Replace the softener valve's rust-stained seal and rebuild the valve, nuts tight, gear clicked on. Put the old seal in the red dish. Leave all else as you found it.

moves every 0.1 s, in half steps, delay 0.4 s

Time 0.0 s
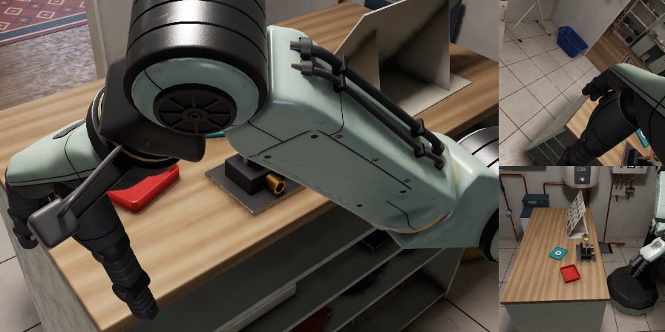C538 R467588328500600500419500559116t519487648i527625649m505626650r484626645e559578342

hold
R500494500
R500482500e500482500
R500466500e500464500
R500452500e498454500
R502448500e496454499
R502452500e498456500
R500458500e500458500
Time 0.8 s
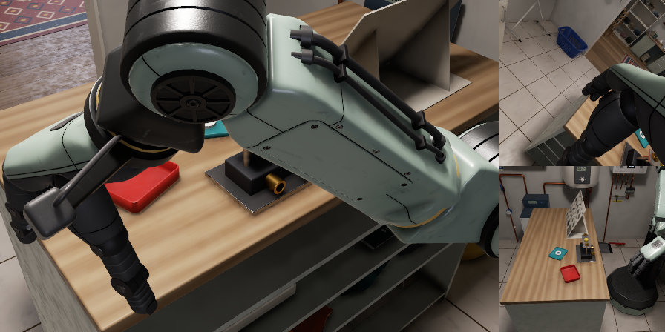C538 R467585328500600500419500559116t519487648i527625649m505626650r484626645e559577342

R500458500e500458500
R500462500e502460500
R500474500e506466503
hold
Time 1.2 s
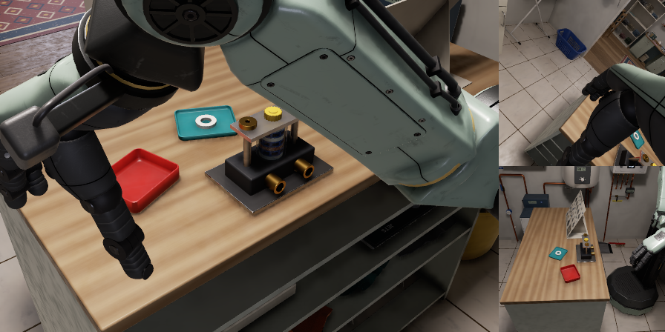C538 R467574328500600500419500559116t519487648i527625649m505626650r484626645e559567342

R500498500
hold
hold
hold
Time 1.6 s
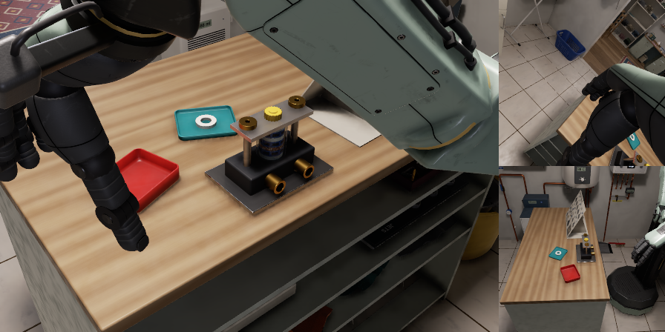C538 R467567328500600500419500559116t519487648i527625649m505626650r484626645e559558342

hold
Ri498500500m500490500r500497500
Ri496500500m500464493r500471500
Ri494500499m501438469r501436480
Ri494500499m502443451r502432450
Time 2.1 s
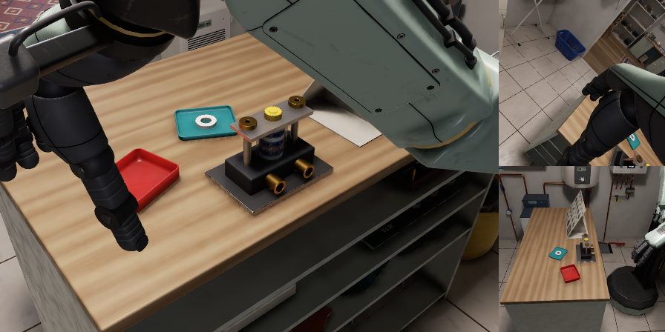C538 R467567328500600500419500559116t519487648i527625649m505626650r484626645e559558342

Rm504468451r503458443
Rr502487461
hold
Rm500500497r500499493
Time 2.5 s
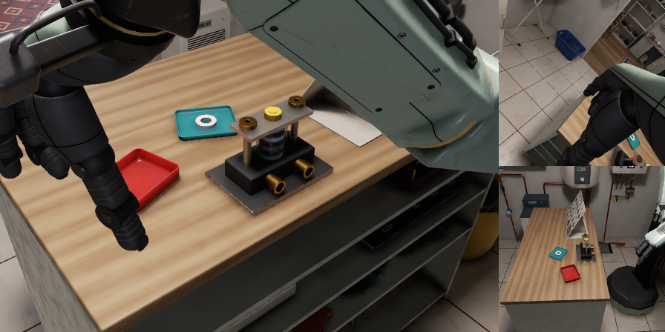C538 R467567328500600500419500559099t519487648i523625649m504584639r484590643e559558342

Rr500500495
Rm500500499
hold
hold
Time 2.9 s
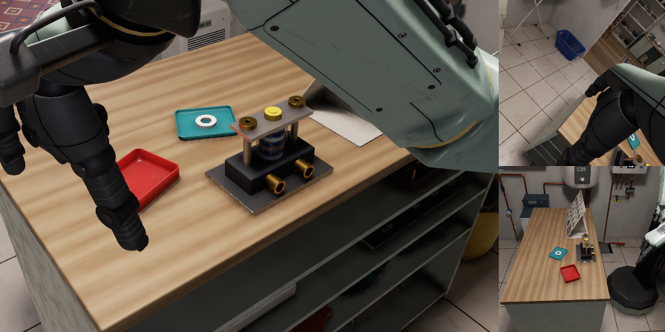C538 R467567328500600500419500559083t519487648i519625648m508553591r487548584e559558342

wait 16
R508504514t500502501i500492502
R515510531500502500500t500505501i500488502
R525520555500504500500t500508501i500487501
R532526573500504500500t500511501i500489500
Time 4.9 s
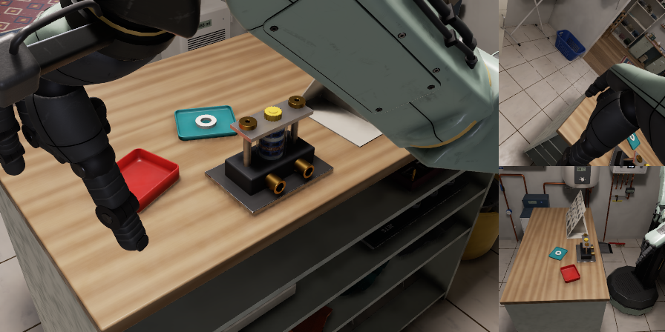C538 R467567328500600500419500559083t519487647i519625648m508553590r487548580e559558342

R537532586500506500500t500510501i500490500
R542534593500506500500t500507499i500490496
R542534593500506498500t500505499i501489490
R540534591500506498500t500507499i502490485
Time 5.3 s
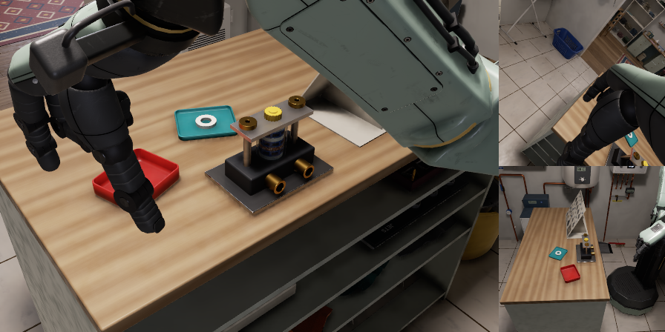C538 R470570337500600500420500560070t520493649i519611650m508553590r487548580e562562346

R540534591500506498500t500508499i502491485
R542534593502506500500t500509494i501496492
R542534593502506500500t501510487i501497496
R542534593500506498500t502511482i501497499
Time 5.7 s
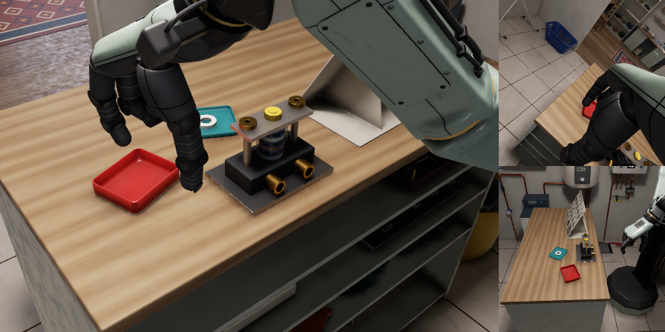C538 R479578357500600499423500564051t520504649i520595642m508553590r487548580e571571356

R540534591500506498500t501510486
R540536591502506500500t499504499i500496499
R540534591502506500500t499508502i501489497m500500497r500501497
R542534593500506500500t501500498i499500500m500499500r500501500
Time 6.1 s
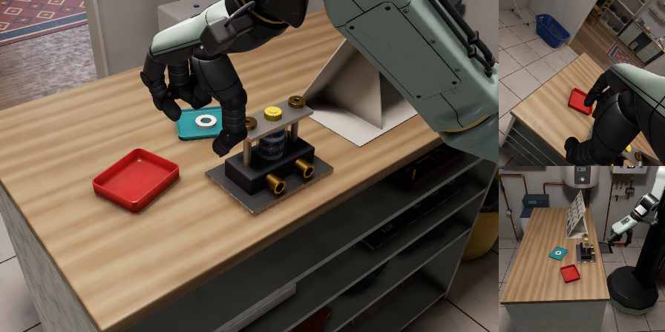C538 R488585377500600500426500567034t521517640i522588631m508553590r487548580e582578366

R542534593500506500500t501500495i499504501m500500501r500500501
R542534593502506500500t501499496
R542534591502506500500t500501498i500498499
R540534591502506500500t501501500i500501500
